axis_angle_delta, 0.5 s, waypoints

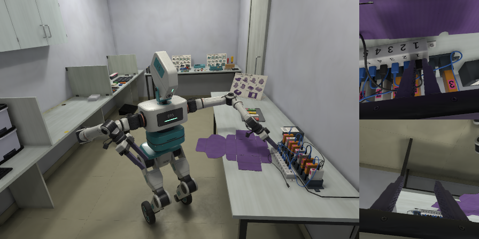R 427 -330 213, 33 47 -82, -82 57 0, 70. L 590 570 56, 43 54 -72, -79 62 0, 15. Base. Camera 1331 -633 860, -79 47 -40, 53 85 -6

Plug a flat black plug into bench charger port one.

right position: 0.0 0.0 0.0
left position: 0.0 0.0 -1.0; rotation: 0.73 0.32 -0.60 0.5; gripper: 3.0
